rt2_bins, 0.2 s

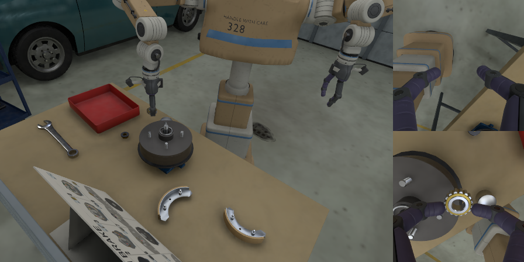R 414 -337 158, 0 0 -100, -95 -32 0, 33, tips 0 -25 130, 0 24 130. L 307 312 258, 0 0 -100, 100 9 0, 50, tips 0 34 145, 0 -33 146. Base. Camera 1176 -108 744, -76 -5 -65, -14 99 8

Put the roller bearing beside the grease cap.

0 111 111 114 127 128 65 218 128 128 128 128 128 128 128 128 128 128 128 128 153 128 128 128 128 128 128 128 128 128
